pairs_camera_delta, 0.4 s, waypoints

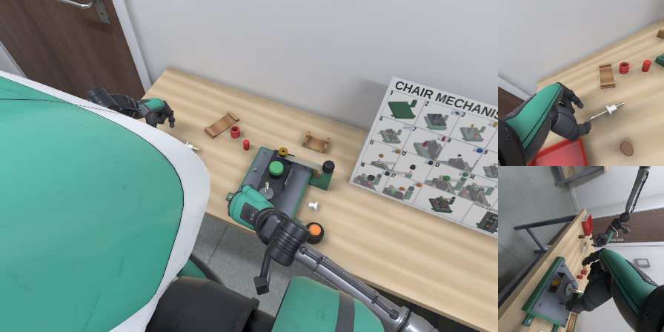R 14 94 794, 25 -5 97, -91 -34 22, 56, tips 15 -1 124, 15 96 125, 6 43 74, -10 40 66, -21 39 60. L -234 -103 1005, 25 61 75, -40 77 -49, 19, tips 15 -23 124, 15 -70 125, 6 -44 74, -10 -40 66, -21 -39 60. Base. Camera 1664, -1 -54 -84

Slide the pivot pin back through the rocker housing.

R: position x=+0 y=+0 z=+0 grip=+1 thumb thumb_x=+0 thumb_y=+0 thumb_z=+0 index index_x=+0 index_y=+1 index_z=+0 middle middle_x=+0 middle_y=+0 middle_z=-1 ring ring_x=+0 ring_y=+0 ring_z=-1 little little_x=-1 little_y=+0 little_z=+0 | L: position x=+6 y=+29 z=+33 rotation rx=-0.5 ry=-0.7 rz=-0.7 grip=+1 thumb thumb_x=+0 thumb_y=+0 thumb_z=+0 index index_x=+0 index_y=+0 index_z=+0 middle middle_x=+0 middle_y=+0 middle_z=+0 ring ring_x=+0 ring_y=+0 ring_z=+0 little little_x=+1 little_y=+0 little_z=+0 | base forward=+0 left=+0 turn_left=+0.0
